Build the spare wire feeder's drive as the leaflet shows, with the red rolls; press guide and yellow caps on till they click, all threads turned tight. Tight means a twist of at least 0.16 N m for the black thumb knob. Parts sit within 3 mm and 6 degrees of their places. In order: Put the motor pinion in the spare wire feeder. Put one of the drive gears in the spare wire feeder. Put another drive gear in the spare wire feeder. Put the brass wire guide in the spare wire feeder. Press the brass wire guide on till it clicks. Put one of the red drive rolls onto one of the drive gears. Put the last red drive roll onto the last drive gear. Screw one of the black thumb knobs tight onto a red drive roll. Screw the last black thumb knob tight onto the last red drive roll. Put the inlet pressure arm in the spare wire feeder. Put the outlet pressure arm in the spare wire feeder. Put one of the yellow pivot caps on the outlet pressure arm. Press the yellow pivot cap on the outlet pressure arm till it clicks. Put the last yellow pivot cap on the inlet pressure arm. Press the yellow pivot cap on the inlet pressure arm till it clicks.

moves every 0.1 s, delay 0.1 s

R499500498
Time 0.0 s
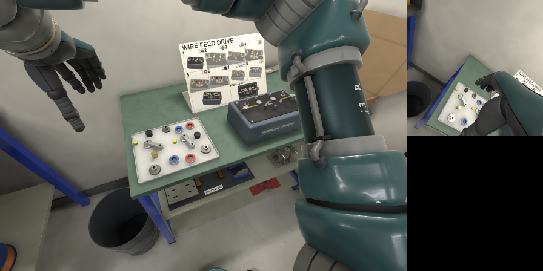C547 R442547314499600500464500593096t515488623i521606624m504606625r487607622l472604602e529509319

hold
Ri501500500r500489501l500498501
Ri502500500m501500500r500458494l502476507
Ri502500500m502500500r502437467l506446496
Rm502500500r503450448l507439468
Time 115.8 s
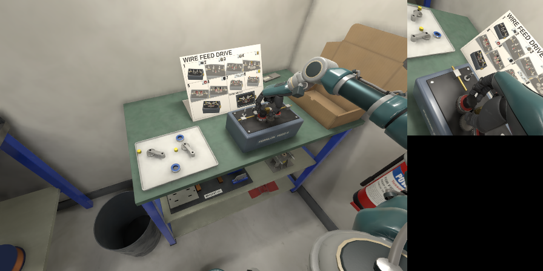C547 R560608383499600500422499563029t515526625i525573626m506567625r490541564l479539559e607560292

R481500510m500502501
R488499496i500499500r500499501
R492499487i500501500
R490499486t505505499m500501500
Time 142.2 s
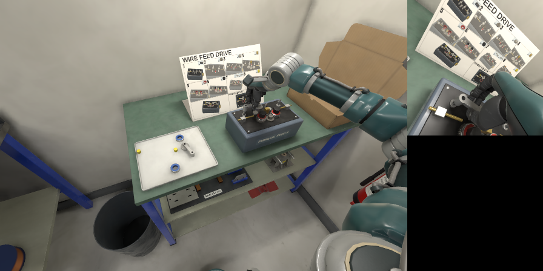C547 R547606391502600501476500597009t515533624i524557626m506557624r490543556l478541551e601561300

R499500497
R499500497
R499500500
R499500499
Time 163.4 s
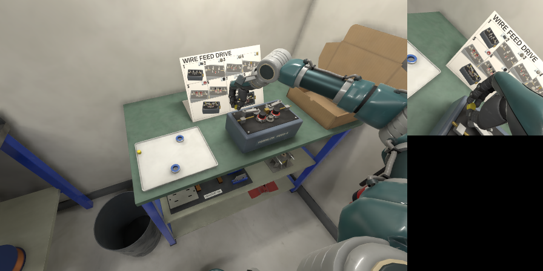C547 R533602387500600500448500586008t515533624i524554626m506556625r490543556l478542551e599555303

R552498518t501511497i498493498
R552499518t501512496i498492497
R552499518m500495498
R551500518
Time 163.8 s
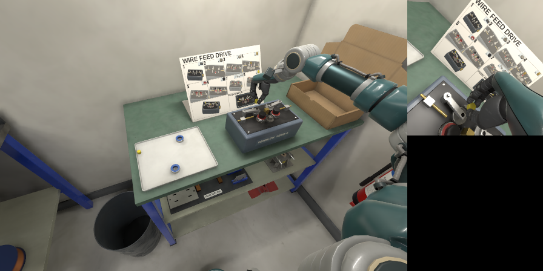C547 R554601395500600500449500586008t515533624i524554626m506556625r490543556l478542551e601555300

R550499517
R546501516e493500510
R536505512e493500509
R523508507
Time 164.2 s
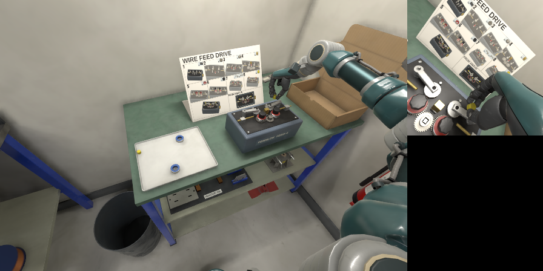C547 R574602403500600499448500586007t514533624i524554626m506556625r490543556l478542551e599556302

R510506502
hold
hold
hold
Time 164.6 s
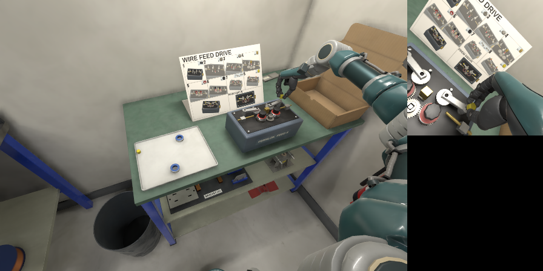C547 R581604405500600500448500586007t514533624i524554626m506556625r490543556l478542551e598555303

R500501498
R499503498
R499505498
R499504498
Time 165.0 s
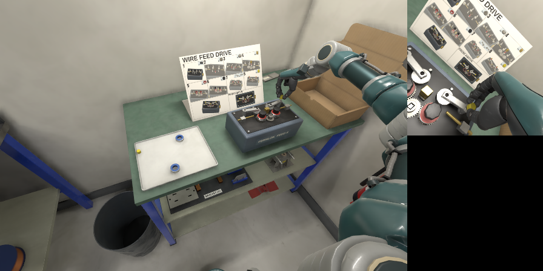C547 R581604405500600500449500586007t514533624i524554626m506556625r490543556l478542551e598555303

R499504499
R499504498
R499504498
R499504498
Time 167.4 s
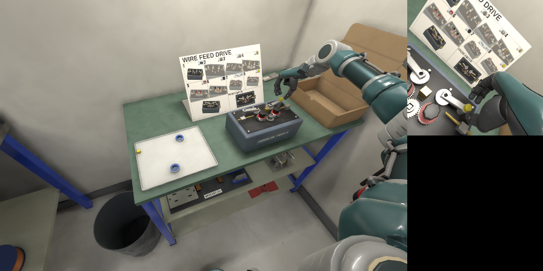C547 R581603405500600500449500586021t515528624i524565626m506564625r490540562l479539555e598555304

Rr500500502l500500502
Rt500502500i500497499m500499500r500500503l500500503
Rt500505500i500493499m500495500l500500502
Ri500494500
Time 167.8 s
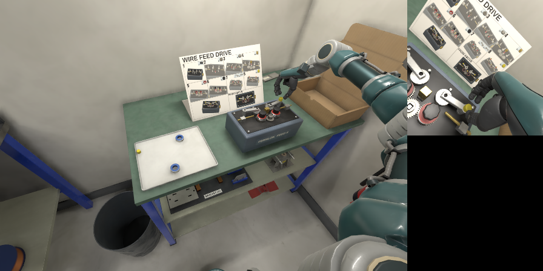C547 R581604405500600500449500586018t515530624i524563625m506564625r490540565l479539559e598556304

Rt500504500i500496500m500495500
Rt500504500i500495500m500495500
Rt500504500i500495500m500495500
Rt500504500i500495500m500495500
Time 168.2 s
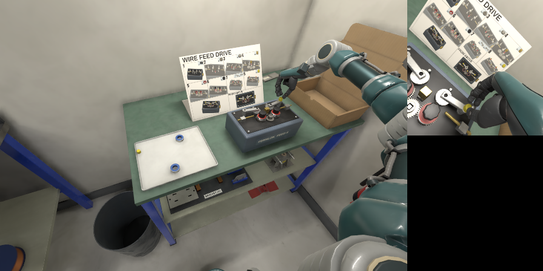C547 R581604405500600500449500586006t515536624i524556625m506557625r490540566l479539560e598556304

Rt500504500i500495500m500495500
Rt500504500m500496500
Rt500505500
Rt500505499i499497499m500497499
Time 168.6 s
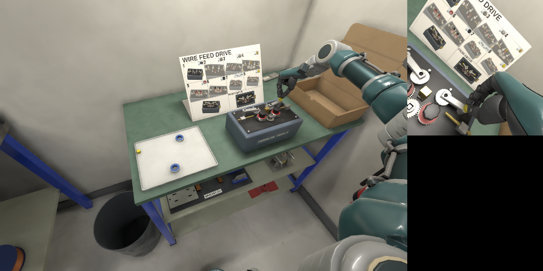C547 R581604405500600500449500586000t515540625i524551626m506551625r490540566l479539560e598556304

Rt501511496i498494498m499494497r500501498l500500498
R499500498t500505498i499497499m500497499r500500497l501500497
R499502498t500503499m500498499
R499503498r500500497l500501498
R499504499
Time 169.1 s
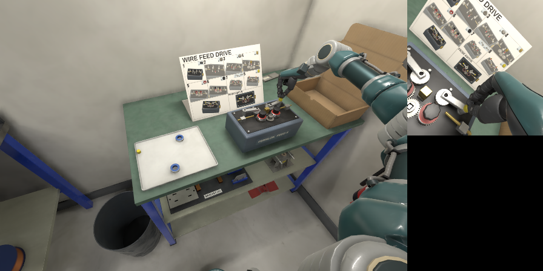C547 R581604405500600500449500586000t515542624i523550626m506550625r491540563l479539557e598556304

R499506499t501508497i499496498m499497498
R499508499t501514495i498493497m499494497r499501499l500500499
R499509499500500500500t501511496i499494498m500496498r499501498l500500498
R499511499t501508497i499496499m500497499
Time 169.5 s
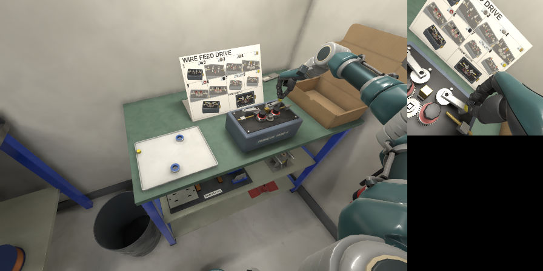C547 R581605406500600500449500586000t515541624i523549625m506549624r490541561l478540556e598556305

R499513499i499497499
R499501501500500500500t501507498l501500500
R499501500r500500501l501500501
R499501500i499496499
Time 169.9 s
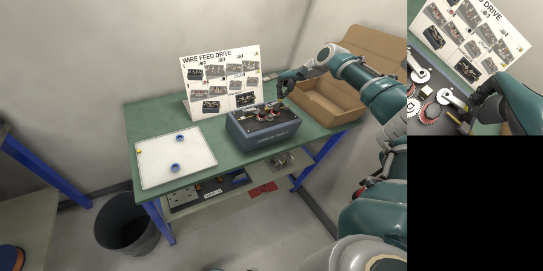C547 R581605406500600501449499586000t515541624i523549625m506549624r490541559l478540554e598556305

Rm500498499
Rr500500501
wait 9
Ri500497499
hold
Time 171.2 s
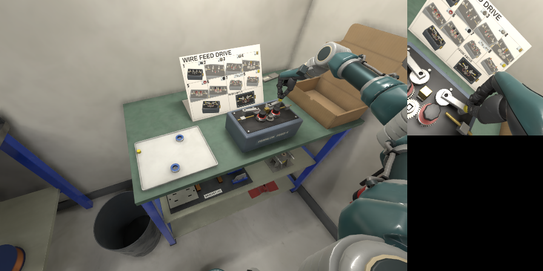C547 R581605406499600501449499586000t515541625i524549625m506549624r490541561l479540555e598556304

hold
Rt500507497
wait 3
R488496496500498499500i499498499
R476492492500497499500t500503499i500502500m500503500r500500501l500500501
R460491487500494500500t500492500i501511501m500512501r500500502l500500502
R451493483500492500500t500485501i500517501m500515501l500500503
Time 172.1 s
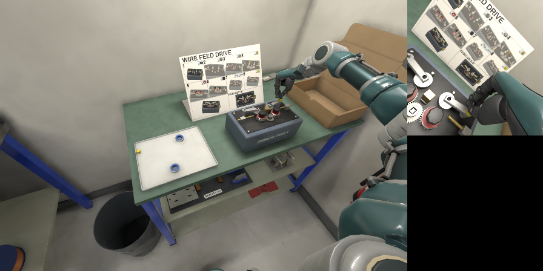C547 R576604405500600500447500585000t515541624i524549625m506549624r490541561l479540555e598556303

R444497481500490500500t500484501i500512500m500516501r500500502l500500502
R442499482500490500500t500491500i499510499r500500502l500500502
R442500482500490501500r500500502
R443499482500490501500
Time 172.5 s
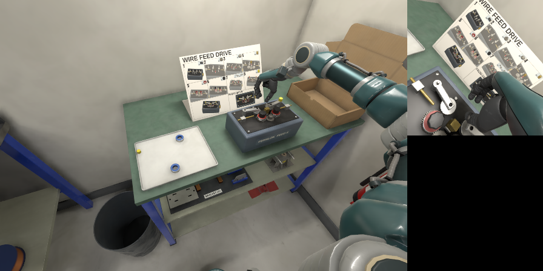C547 R556602398501600501437500578025t515526625i524564625m506567626r490541564l478540558e599556303

R443499482500489500500r500499501l501499501
R442499482500489500500r500499501e488495514
R442500482499490500500
R443499482500490501500
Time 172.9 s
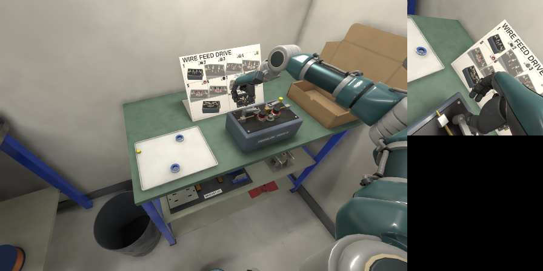C547 R533602392500600501426500568028t515526624i524568625m506569626r490540566l479539560e595556307

R443502481500490500500
R444504481500490500500
R444508482500490500500e476501519
R444512482500490501500e475502518
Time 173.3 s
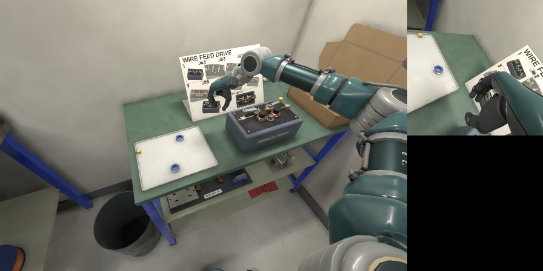C547 R510603385500600500418500557028t515525624i524568625m506569626r490540566l479539560e588556313

R445515483500490501500
R446519483500490500500
R447521483500490500500
R447521483500490500500e466510516
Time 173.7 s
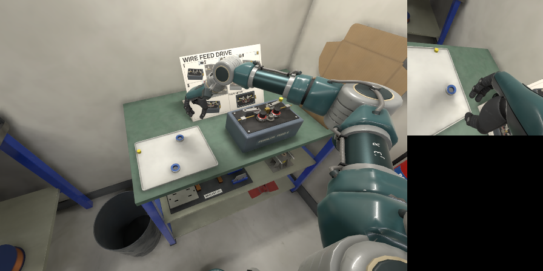C547 R488609379500600500411500545028t515525624i524568625m506569626r490540566l479539560e577558321

R448521483500490500500e465510514
R448521483501490500500e461510514
R447522483501490501500e459513512
R447522483500490501500e457515510
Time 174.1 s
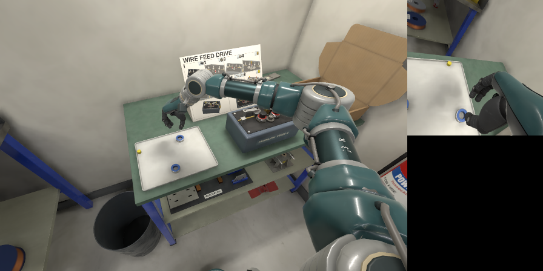C547 R467618372500600500405501532028t515525624i524568625m506569626r490540566l479539560e562562327

R447521483500490500500e453515508
R448522483501490500500e453516505
R448521484501490500500e453516501
R452523484500490500500e453518498
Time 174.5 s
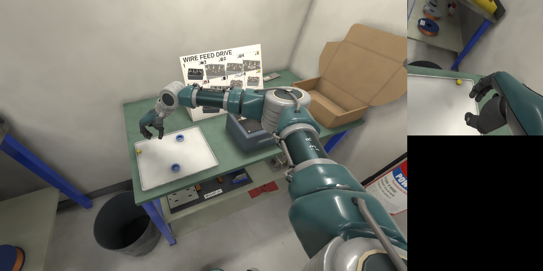C547 R446627366500600500402500518028t515525624i524568625m506569626r490540566l479539560e544567331

R462521487500493501500e460516497
R474520491501495501500
R487511495
hold
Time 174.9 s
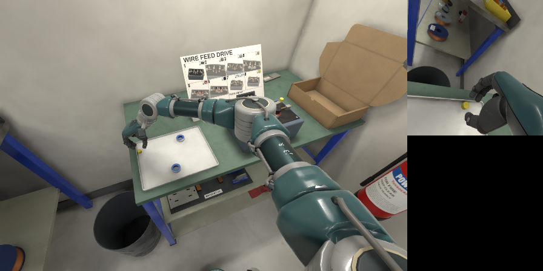C547 R431636362500600500400500507028t515525624i524568625m506569626r490540566l479539560e529573330

R500499499
R500499499500500500500
hold
hold
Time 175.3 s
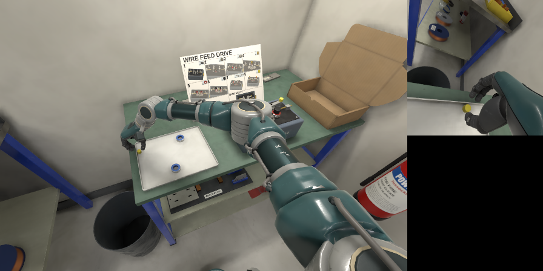C547 R429637361500600500400500506028t515525624i524568625m506569626r490540566l479539560e528574329

R499506499t500504500i500497500m500496499
R500512500
R502511499t500501500i500501500m500499500
R505504499t500506499i500498500m500497500r500500499l500500499
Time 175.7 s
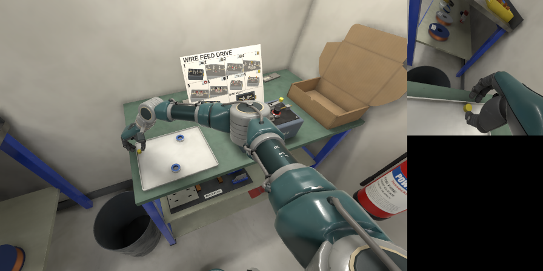C547 R429640362500600500400500506023t515528624i524566625m506566625r490540566l479539560e527575329

R510501498t500501500i500501500m500501500r500500501l500500499
R513501498t500506498i499497499m500497499r500500499
R512500498t501511497i499494499m500495498r500500497l501500497
R511501498t501513496i499491498m500494498r500500497
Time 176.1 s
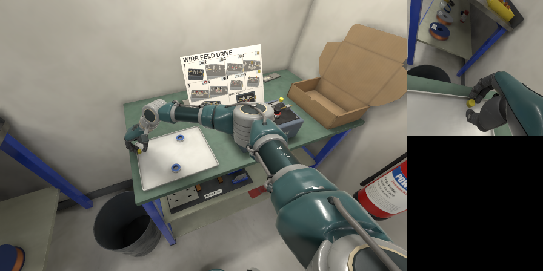C547 R432641361499600500400499506020t515532623i524567625m506564624r490540566l479539559e530576329

R506503498r500500497
R502506499t499489503i501502501m500504502r500500502l500500502
Rt499486504m500505503r500500502
R500506498t499485504i501504502m500506503r500500502l500500503
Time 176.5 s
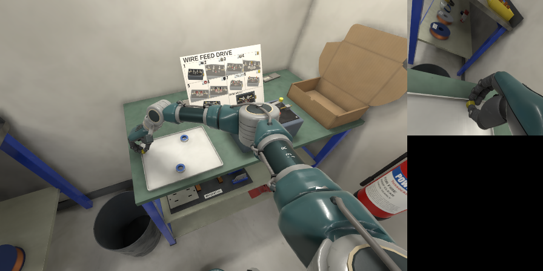C547 R435641362499600500400499506007t516539621i523562624m506560623r490540563l479539557e533576329

Rt500495501r500500502
R500506498t500501500i500505502
Rm500505502
Rt500508500i500498501m500497501
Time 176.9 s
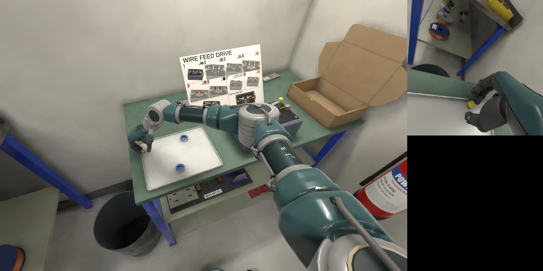C547 R435641362499600500400499506020t515528625i523562625m506562625r490540566l479539560e532577330

Ri500497501
Rt500507499i500496500m500496500
Rt500506499i500495500m500495500
Rt500501499i501500500m500495500
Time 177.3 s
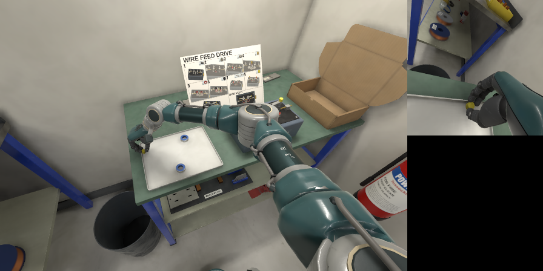C547 R434641362499600500400499506009t515535625i523558625m506559625r490540566l479539560e532577330

Rt500504499i500499500m500500499r500500499
Rt501508498i499498499m500499498r500501498l500500498
Rr500500497l500500497
Ri500497499m500497499r500500497
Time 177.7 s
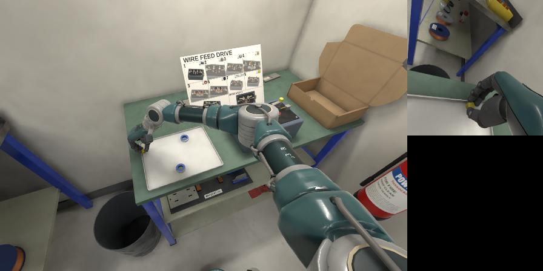C547 R434641362499600500400498506007t515536624i523558625m506558625r490540565l479539559e532577330

Rr500500497l501500497
Rt500505498l501501498
Rr500501498
hold
R500500499500500500500
hold
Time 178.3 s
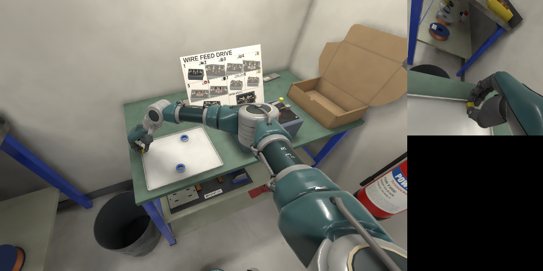C547 R434641362499600500400499506007t516537624i524558625m506558625r490541561l479540555e533577330

Ri499496499r499501499l500500499
hold
R500499498500500500500
hold
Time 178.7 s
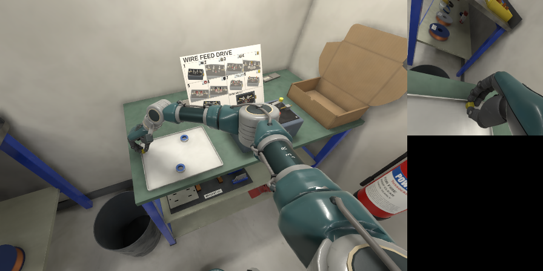C547 R434641362498600500400498506007t515537624i524558625m506558625r490541560l479540554e533577329

hold
R499500499
Rt500504499i499495498
Rt500502499i499498499m500499499
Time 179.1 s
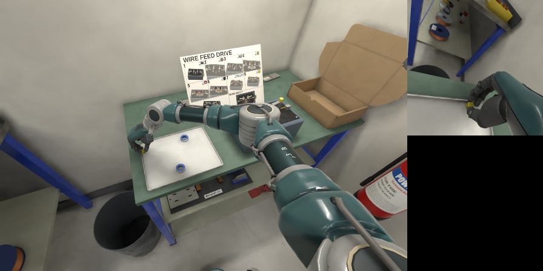C547 R435640362498600500400498506006t515537624i524558625m506558625r490542560l479540554e533577329

Rt501500500i500501500m500501500
Rt500499500i500502500
Rt500499500i500502500m500502500
Rt500498500i500503500m500503500
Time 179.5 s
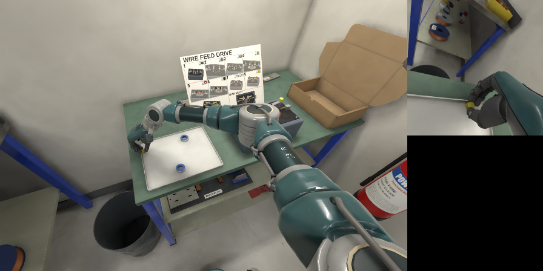C547 R434640362498600500400498506009t515536624i524559625m506559625r490542560l479540554e533577329

Rt500497500i500504500m500504500
Rt500496500i500504500m500504500
Rr500500502l500500502
Rt500498500
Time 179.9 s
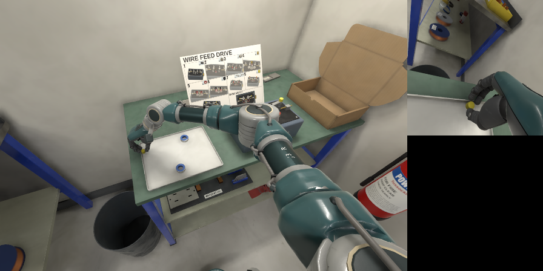C547 R434641362498600500400498506015t515533624i524563625m506562625r490542560l479540554e533577329

Rm500502501
Rr500499501
Rr500499501l500499501
Rm500502501
hold
Rl501500500
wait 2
R500500498500500499500m500503501
R500501498500500498500
hold
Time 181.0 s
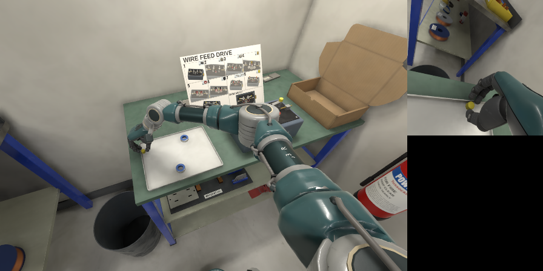C547 R434640362498600500400498507019t515531624i524565625m506564625r490541563l479539557e533576329

hold
hold
R500500499500500499500m501503502
R499499499
hold
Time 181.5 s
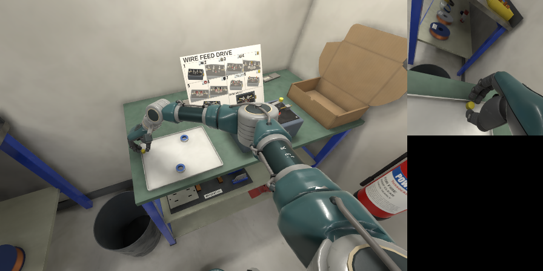C547 R434640362500600500400500507019t515531624i524565625m506564625r490541563l479539557e532576329

R499499498
hold
hold
hold
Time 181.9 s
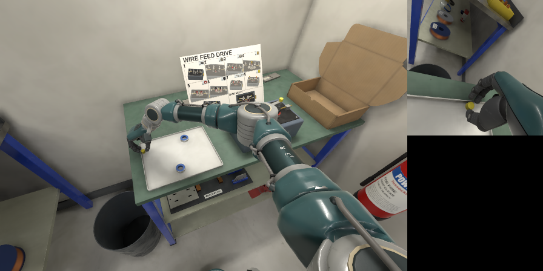C547 R434640362500600500400500507019t515531624i524565625m507565626r490541563l479539557e532576329

hold
R500499499m499501500
R501499499
R503499499
R505499498t500499500m500499499r500500501l500500501
R506499498r500500502l500500502
R506499498
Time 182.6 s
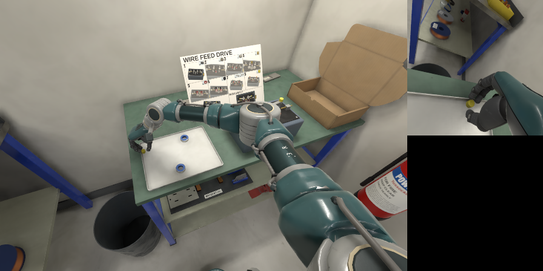C547 R436640361500600500400500507020t515530624i524565625m506565625r490541563l478539557e533576329

R505500498r500500502
R505500498
R505500498l501500501
R506499498
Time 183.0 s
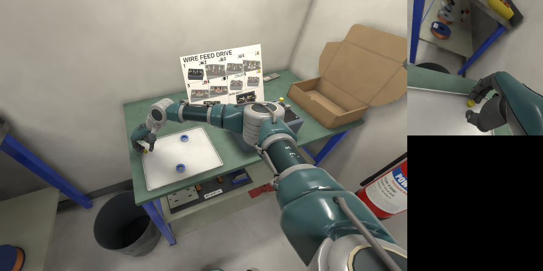C547 R438640361500600500400500507020t515530624i524565625m506565625r490540566l478539559e536576329

R506499498
R506499498
R505500498
R505500498
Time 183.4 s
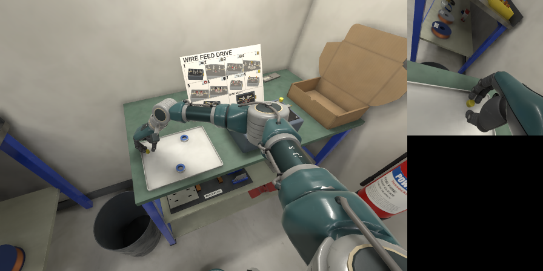C547 R441640361500600500400500507020t515530624i524565625m506565625r490541566l479539560e538576329

R506499498
R505499499
hold
hold
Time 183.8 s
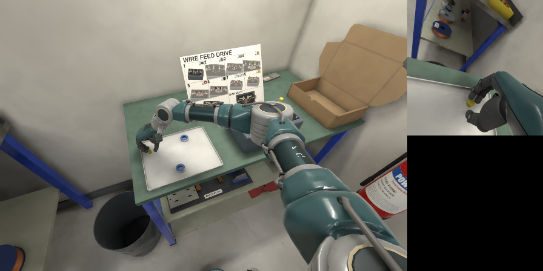C547 R443640361500600500400500507020t515530624i524565625m506565625r490541566l479539560e541576329

hold
R496500499t500496500i500503500m500503500
R494500499
R493500499
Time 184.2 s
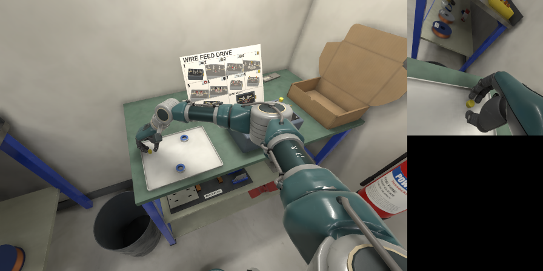C547 R442640361500600500400500507023t515528624i524566625m506566625r490541566l479539560e540576329

R495501500
R497502499
R498504499
R499505498
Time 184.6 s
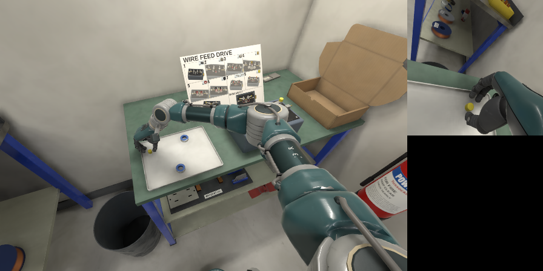C547 R441641361500600500400500507027t515526624i524567625m506568625r490541566l479539560e538576329

R500505498
hold
R500500499
hold
hold
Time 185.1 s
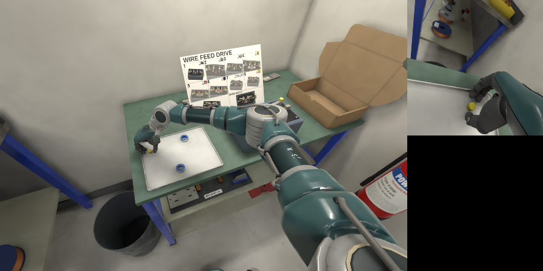C547 R440642361500600500400500507027t515526624i524568625m506567625r490541566l479539560e538577329

Rt500504500i500496500m500496500
hold
Ri500496500m500496500
Rt500503500i500496500m500496500
Ri500496500m500496500
